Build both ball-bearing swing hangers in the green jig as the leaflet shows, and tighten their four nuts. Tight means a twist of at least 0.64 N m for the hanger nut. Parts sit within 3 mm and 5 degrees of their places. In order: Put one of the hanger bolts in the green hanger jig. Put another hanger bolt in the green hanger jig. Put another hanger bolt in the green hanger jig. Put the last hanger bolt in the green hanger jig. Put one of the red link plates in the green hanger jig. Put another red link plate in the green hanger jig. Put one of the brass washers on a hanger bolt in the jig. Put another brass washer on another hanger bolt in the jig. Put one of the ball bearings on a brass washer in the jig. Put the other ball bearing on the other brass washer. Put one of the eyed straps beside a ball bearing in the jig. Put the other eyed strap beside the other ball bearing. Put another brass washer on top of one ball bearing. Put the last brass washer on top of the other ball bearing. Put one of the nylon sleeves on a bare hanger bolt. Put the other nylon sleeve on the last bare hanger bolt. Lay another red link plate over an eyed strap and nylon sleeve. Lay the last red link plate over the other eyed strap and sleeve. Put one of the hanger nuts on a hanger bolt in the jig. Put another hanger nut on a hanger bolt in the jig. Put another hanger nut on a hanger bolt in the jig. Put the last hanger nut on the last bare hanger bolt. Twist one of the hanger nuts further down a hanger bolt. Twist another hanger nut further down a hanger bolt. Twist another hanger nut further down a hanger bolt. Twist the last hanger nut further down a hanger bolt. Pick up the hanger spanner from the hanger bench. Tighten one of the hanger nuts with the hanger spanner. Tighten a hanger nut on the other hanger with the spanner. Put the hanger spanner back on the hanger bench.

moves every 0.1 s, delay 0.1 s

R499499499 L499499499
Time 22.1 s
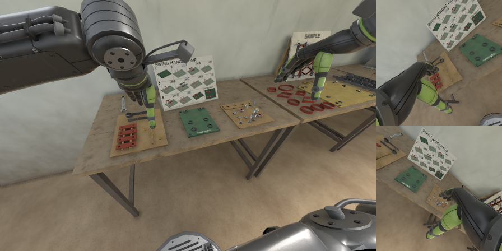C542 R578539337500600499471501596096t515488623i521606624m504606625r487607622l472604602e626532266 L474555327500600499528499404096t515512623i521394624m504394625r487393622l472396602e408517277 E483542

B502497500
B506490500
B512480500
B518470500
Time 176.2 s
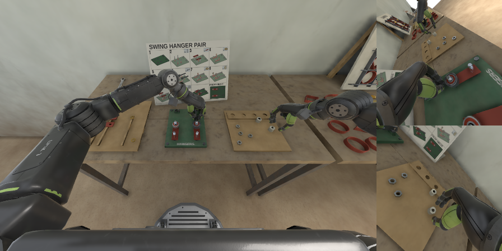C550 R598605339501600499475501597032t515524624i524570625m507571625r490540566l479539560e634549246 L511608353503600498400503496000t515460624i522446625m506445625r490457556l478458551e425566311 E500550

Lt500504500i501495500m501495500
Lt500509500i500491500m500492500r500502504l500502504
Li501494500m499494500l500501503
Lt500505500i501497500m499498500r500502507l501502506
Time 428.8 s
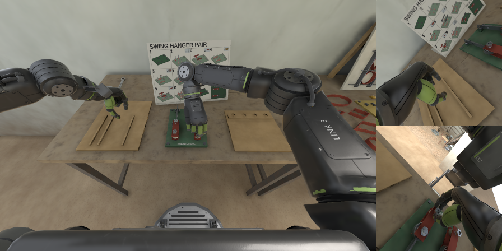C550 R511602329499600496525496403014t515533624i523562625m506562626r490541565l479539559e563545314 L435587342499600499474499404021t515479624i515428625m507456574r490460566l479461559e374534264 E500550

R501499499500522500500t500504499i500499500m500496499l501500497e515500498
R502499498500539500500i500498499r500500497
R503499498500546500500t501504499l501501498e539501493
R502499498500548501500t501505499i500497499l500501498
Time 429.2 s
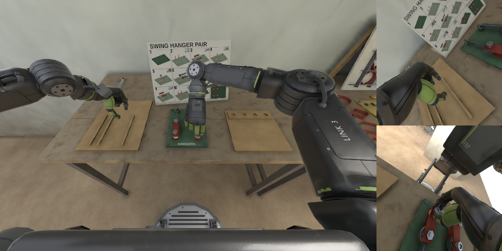C550 R511602329498600496477496403012t514534624i524561625m506560625r490541561l479539556e574545313 L435587342499600499474499404021t515479624i515428625m507456574r490460566l479461559e374533264 E500550

R502499497500549501500t502507499m500497499r500501498l500501498e545495486
R502499497500548501500t502508498i499497499r500501497l500500498
R501499497500548500500m500496498l500501498
R501499497500548500500t503509497i499496499r500501497l500501498e537489479
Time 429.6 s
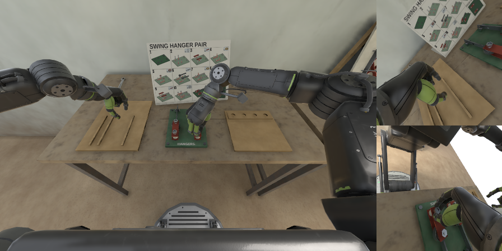C550 R511602328497600499413497451011t514535624i523561625m507560625r490541558l479541553e592543306 L435587342499600499474499404021t515479624i515428625m507456574r490460566l479461559e374534264 E500550

R500499497500548501500l500501498e531479478
R500499497500545502500
R500499497500538501500e511470485
R500499497500532501500
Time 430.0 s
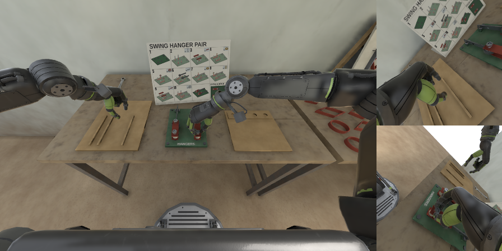C550 R511602328497600500401497511010t515535624i523561625m507560625r490542557l478541551e601532298 L435587343499600499474499404021t515479624i515428625m507456574r490460566l479461559e374534264 E500550

R499499498501528500500e487455491
R499499497501523500500t502508498r499501499l500501499e475448492
R500499498500518500500
R500499498500514500500e472463494
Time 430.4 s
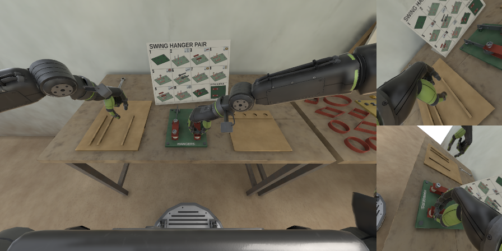C550 R511602328497600502408497539011t515535624i523561625m507560625r490543556l478542551e593513294 L435587343499600499474499404021t515479624i515428625m507456574r490460566l479461559e374534264 E500550

R500499498500513500500
R501499498500513500500
R501499498500513501500
R501499499500513501500
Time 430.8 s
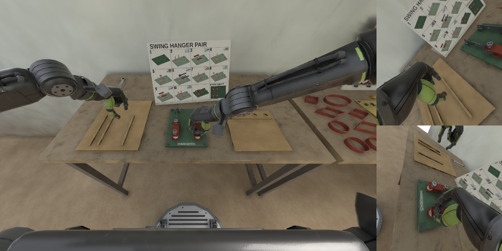C550 R511602328498600502417497556011t515535624i523561625m507560625r490543556l478542551e592510294 L435587343500600499474499404021t515479624i515428625m507456574r490460566l479461559e374534264 E500550

R500500498500518500500
R499500498500531499500
R499499499500542500500e485512516
R499499499500546500500
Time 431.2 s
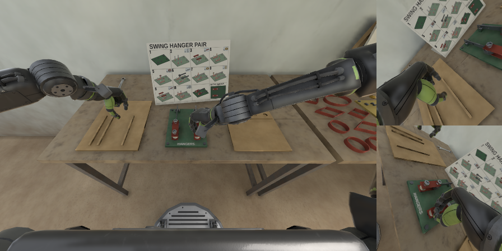C550 R511602328499600502448498586011t515535624i523561625m507560625r490543556l478542551e591518298 L435587343499600499474499404021t515479624i515428625m507456574r490460566l479461559e374534264 E500550

R498499500500548500500e457499519
R499499500500548500500
R500499500501548499500t503508498i499495499e450499515
R500499500500548499500
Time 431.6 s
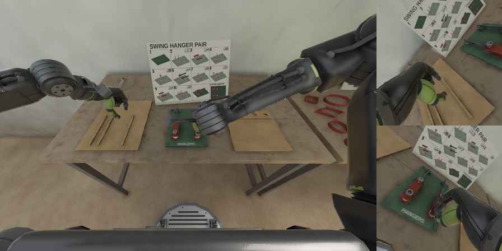C550 R510602328501600502517498598011t515535624i523561625m507560625r490543556l478542551e573517306 L435587343499600499474499404021t515479624i515428625m507456574r490460566l479461559e374534264 E500550

R500499500500548499500e456506510
R501499500500548499500
R501499500500542499500e470508505
R501499499499524500500
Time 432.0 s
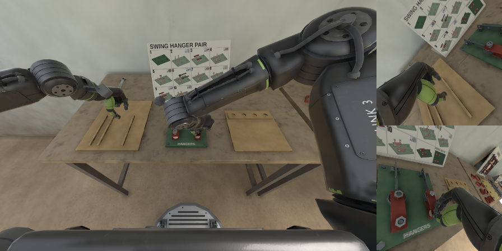C550 R510602328503600501575497566011t516534624i523561625m507559625r490543556l478542551e558520309 L435587343499600499474499404021t515479624i515428625m507456574r490460566l479461559e375533265 E500550

R501499498499508500500
Rt502506498i500496498m499499499
R501499499m499499500r500500501l501499501
hold
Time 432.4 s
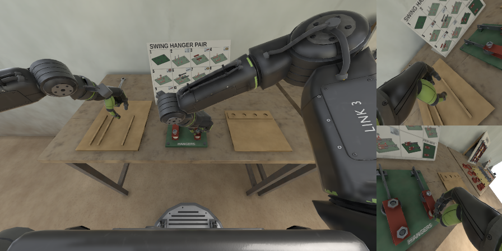C550 R510602328503600500580497560011t516535624i524561625m506559625r490543556l478542551e556521309 L435587343499600499474499404021t515479624i515428625m507456574r490460566l479461559e374533265 E500550

Ri499496499m500499500
R500499500
hold
hold
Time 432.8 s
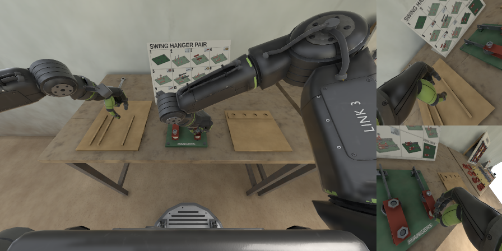C550 R510602328503600500580497560011t516535624i524562625m506559625r490543557l478541552e556521309 L435587343499600499474499404021t515479624i515428625m507456574r490460566l479461559e374533265 E500550

Rt501505499
Rt500502500i500498500
Rt500499500i500501500m500501500
Rt500498500i500503500m500503500
Rt500496500i500505500m500505500
hold
Ri500501500
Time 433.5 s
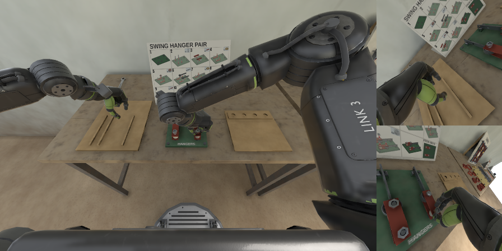C550 R510602328503600500580497560018t515531624i524566625m506563625r490543557l478541552e556521309 L435587343499600499474499404021t515479624i515428625m507456574r490460566l479461559e374533264 E500550

hold
Rt500498500m500501500r500498503l500499503
R501499499500486500500r500497504
R501498498500466500500r500498507
R502498498500455500500t500499500l501498503e531489493
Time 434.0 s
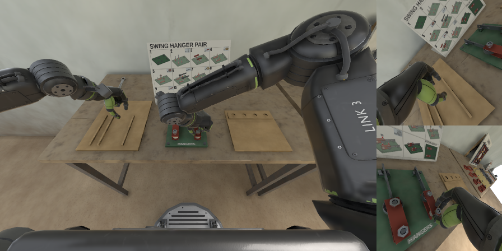C550 R510602328503600500570498572021t515529624i524566625m506565625r490540560l478540554e561519308 L435587343500600499474499404021t515479624i515428625m507456574r490460566l479461559e375533264 E500550

R502498498501453500500r500500504l501498503
R502499498500453501500l501499503
R502499498500453501500r500500502e547500488
R502499498500453500500l500500502
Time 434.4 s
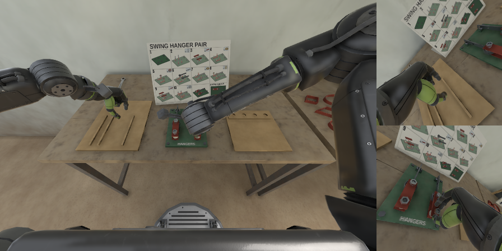C550 R510602328501600502497498600022t515528624i524566625m506565625r490540565l479539558e579518304 L435587343499600499474499404021t515479624i515428625m507456574r490460566l479461559e374534265 E500550

R502499498500453500500e545502482
R502500499500454501500
R502499499500456501500l500501501e526495483
R502498500500463501500
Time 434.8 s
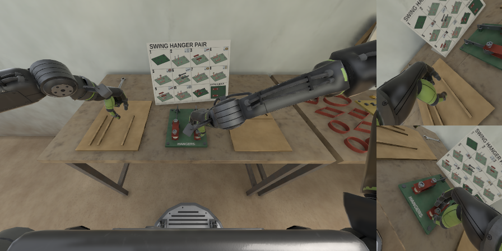C550 R510602327500600502433498574022t515528624i524566625m506565625r490540566l478539559e594517297 L435587343499600499474499404021t515479624i515428625m507456574r490460566l479461559e374534264 E500550

R502498501500474501500
R501499501500482501500
R501499500500485500500e488484496
R502499500500485500500e498498500
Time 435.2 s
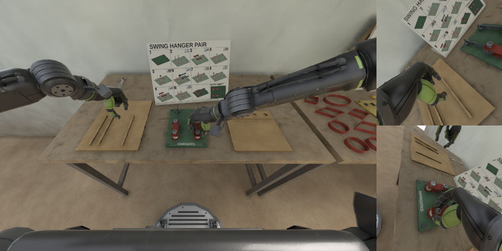C550 R511602328498600502413497549022t515528624i524566625m506565625r490540566l478539560e591510294 L435587343499600499474499404021t515479624i515428625m507456574r490460566l479461559e374534264 E500550

R502499501500484500500
R502500500500480500500e530548508
R503501499500475500500
R503500500500471501500
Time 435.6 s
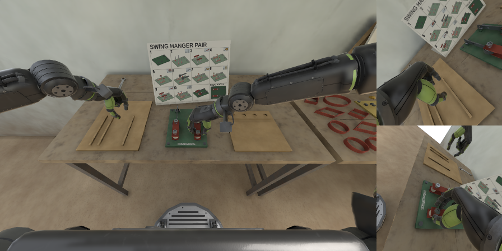C550 R511603328497600501402497521022t515528624i524566625m506565625r490540566l478539560e601526296 L435587343499600499474499404021t515479624i515428625m507456574r490460566l479461559e374534265 E500550

R501499500500467501500
R501499500500460500500
R500499500500454500500e477527520
R500499500500451500500
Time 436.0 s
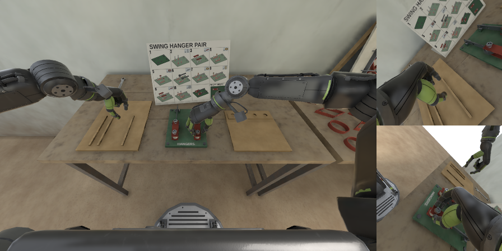C550 R511602328496600498407496464022t515528624i524566625m506565625r490540566l478539560e597542303 L435587343499600499474499404021t515479624i515428625m507456574r490460566l479461559e374534264 E500550

R500499500501452500500e461512522
R500499500501452500500
R500499500500452500500e453503518
R500500500500453499500
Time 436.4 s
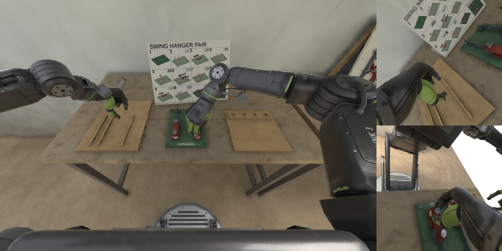C550 R511602329496600496447495415022t515528624i524566625m506565625r490540566l478539560e580546311 L435587342499600499474499404021t515479624i515428625m507456574r490460566l479461559e374534264 E500550

R500499500501453499500e454498511
R500499500502452499500
R500499500502461499500
R501500500501480498500
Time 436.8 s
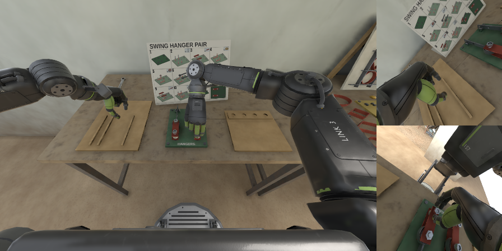C550 R511602329498600495519495402022t515528624i524566625m506565625r490540566l478539560e564546314 L435587342499600499474499404021t515479624i515428625m507456574r490460566l479461559e374534264 E500550

hold
R502500500501499499500
R501499500
hold
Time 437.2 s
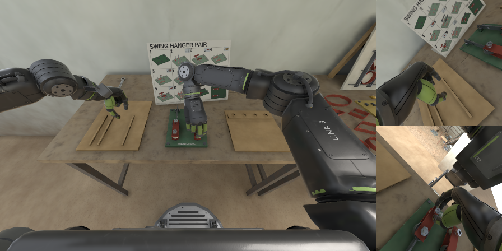C550 R511602329499600495524495403022t515528624i524566625m506565625r490540566l478539560e562546315 L435587342499600499474499404021t515479624i515428625m507456574r490460566l479461559e374533264 E500550

R500499499500503500500
R501499499500507500500
R502499499501512500500e509499499
R502499498501518500500
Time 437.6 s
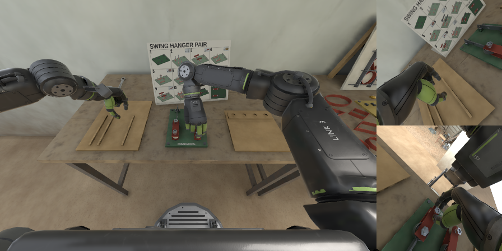C550 R511602329499600495514496401022t515528624i524566625m506565625r490540566l478539560e565546314 L435587342500600499474499404021t515479624i515428625m507456574r490460566l479461559e374534264 E500550

R502499498500522501500e517498498
R502500499500525501500
R501499499500525500500
R501499499500522500500
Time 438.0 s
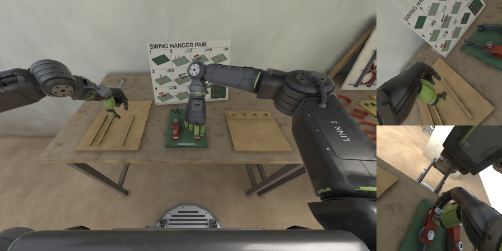C550 R511602329498600496483496402022t515528624i524566625m506565625r490540566l478539560e573546313 L435587342499600499474499404021t515479624i515428625m507456574r490460566l479461559e374534264 E500550

R501499499500518501500
R501499498500513501500
R501499498500508500500t500504500i500495500m500496500
R501499499500504500500
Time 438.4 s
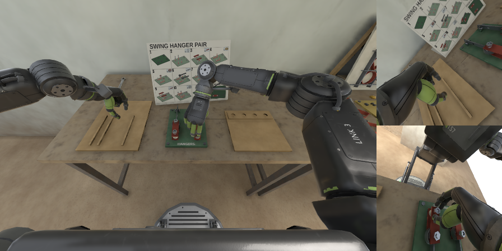C550 R511602329497600496459496409021t515529624i524565625m506565625r490540566l478539560e579546312 L435587342499600499474499404021t515479624i515428625m507456574r490460566l479461559e374534264 E500550

Rt500504500i500495500m500496500
Rt499500500i500499500m501500500
Rt500503499i499498499m500498499r500500499l501500499
Rt501507498i499497499m500497499r500500497l501500497
R502499499500509500500t501508497i499496498m500496498e508495497
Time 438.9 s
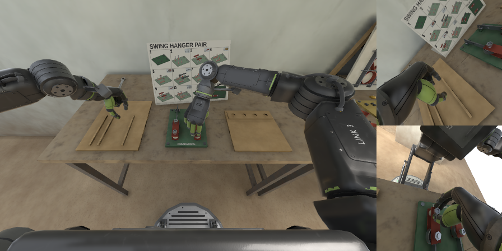C550 R511602329497600496457495410013t515533624i523560625m506562625r490540566l479539559e579546311 L435587342499600499474499404021t515479624i515428625m507456574r490460566l479461559e374534264 E500550

R502499498501528500500t501506498i500497499r500500497
R501499498501542500500i500497499r500500497l501500498
R501499498500548501500t501507499m500496499l501500498e541491480
R501499498500549501500r500500497l500500498
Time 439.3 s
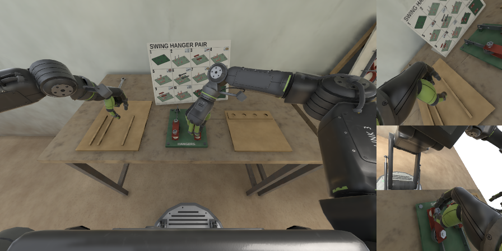C550 R511602328497600498417496445011t515534623i524559625m507561625r490540561l479539556e593543305 L435587342499600499474499404021t515479624i515428625m507456574r490460566l479461559e374534264 E500550

R501499498500548500500i499497499r500500497l500500498
R500499498500545501500t501507498i499496499m499494498l500500498e521473481
R500499498501539501500r500501497l500501498
R499499498501534500500e497458489
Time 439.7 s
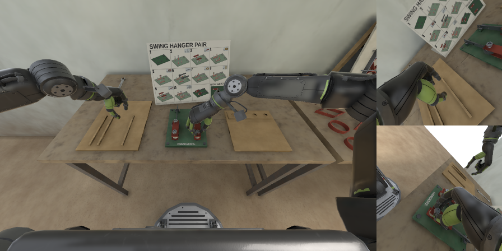C550 R511602328497600500400497502011t515534624i524559625m506561625r490540559l479540553e602532298 L435587343499600499474499404021t515479624i515428625m507456574r490460566l479461559e374534264 E500550

R499499498500529501500e483449491
R500499498500524501500m500496498r500501499l500501499e477452493
R501499498500520500500t501507498i500498500m500497499e482470495
R500499498499518500500t501505499r500502499e495493499
